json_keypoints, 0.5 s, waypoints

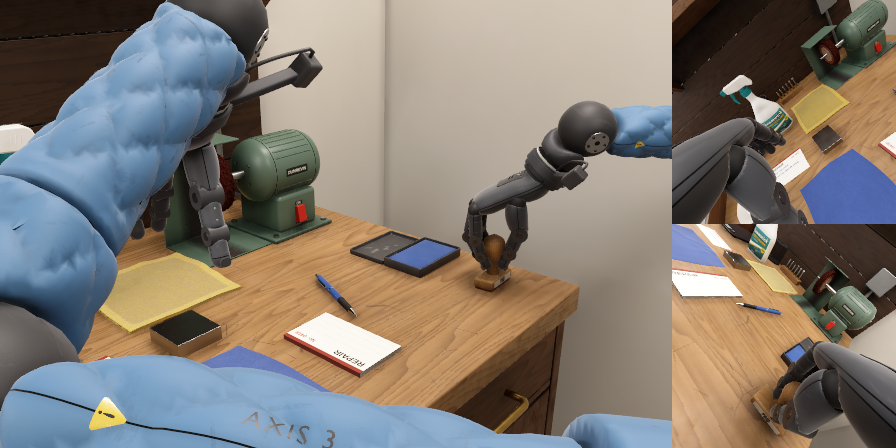R 529 -290 41, 0 0 -100, 94 34 0, 6, tips 17 34 123, 24 56 125, 6 57 124, -13 50 121. L 596 177 202, 0 0 -100, -100 0 0, 96, tips 17 13 122, 29 -106 123, 6 -107 125, -18 -107 121. Camera 108 479 424, 65 -68 -36, -73 -69 -2
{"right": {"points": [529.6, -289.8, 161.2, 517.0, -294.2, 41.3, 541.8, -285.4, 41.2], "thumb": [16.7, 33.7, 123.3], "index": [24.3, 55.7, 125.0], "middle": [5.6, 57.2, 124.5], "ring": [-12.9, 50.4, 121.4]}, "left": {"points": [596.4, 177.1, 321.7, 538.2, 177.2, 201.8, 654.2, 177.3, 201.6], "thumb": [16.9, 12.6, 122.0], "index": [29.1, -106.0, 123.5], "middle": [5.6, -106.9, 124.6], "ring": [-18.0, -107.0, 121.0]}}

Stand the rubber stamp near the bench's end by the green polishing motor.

{"right": {"points": [529.9, -289.4, 161.8, 515.6, -294.7, 41.8, 543.8, -284.6, 41.7], "thumb": [16.9, 31.2, 123.6], "index": [24.3, 58.0, 125.2], "middle": [5.6, 60.1, 124.8], "ring": [-12.9, 52.9, 121.4]}, "left": {"points": [590.1, 150.3, 302.0, 536.5, 161.7, 181.9, 643.9, 138.5, 182.1], "thumb": [17.1, 2.8, 124.4], "index": [28.8, -99.5, 125.2], "middle": [5.6, -102.4, 124.6], "ring": [-17.8, -100.6, 121.1]}}
